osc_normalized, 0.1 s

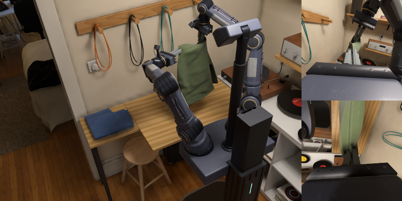R 434 -114 1384, 22 -4 -98, 95 23 20, 5. L 418 47 1370, 26 -97 4, -96 -25 9, 4. Base. Camera -845 779 2173, 73 -30 -62, -45 -89 -9

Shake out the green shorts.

[-0.001, 0.015, 0.003, 0.020, 0.002, 0.003, 0.98, 0.000, 0.000, 0.000, 0.000, 0.000, 0.000, 0.89, 0.000, 0.000, 0.000]
